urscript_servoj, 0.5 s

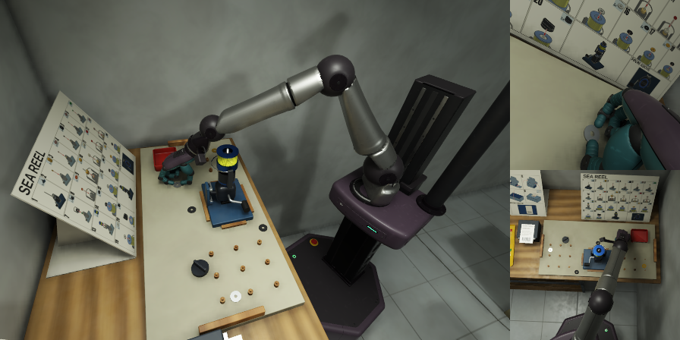R joints 42 41 4 79 5 23 -9, 580 -383 874, 2 2 -100, 83 -56 1, 9, tips 18 29 106, 18 63 108, 7 43 71, -10 40 63, -21 39 57. Torso joints 576. Base. Camera 809 232 1484, -52 -57 -64, -79 61 9
servoj([0.7350, 0.7141, 0.0776, 1.3867, 0.0924, 0.3939, -0.1642])
rq_move(231)
set_thumb([0.018, 0.029, 0.106])
set_index([0.018, 0.063, 0.108])
set_middle([0.007, 0.043, 0.071])
set_ring([-0.010, 0.040, 0.063])
set_little([-0.021, 0.039, 0.057])
set_torso([0.576])
set_base([0.000, 0.000, 0.0000])

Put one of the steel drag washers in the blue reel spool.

servoj([0.7301, 0.6777, 0.0711, 1.3661, 0.0904, 0.4524, -0.1553])
rq_move(243)
set_thumb([0.018, 0.031, 0.105])
set_index([0.019, 0.058, 0.107])
set_middle([0.007, 0.044, 0.067])
set_ring([-0.009, 0.041, 0.059])
set_little([-0.021, 0.040, 0.054])
set_base([0.000, 0.000, 0.0001])
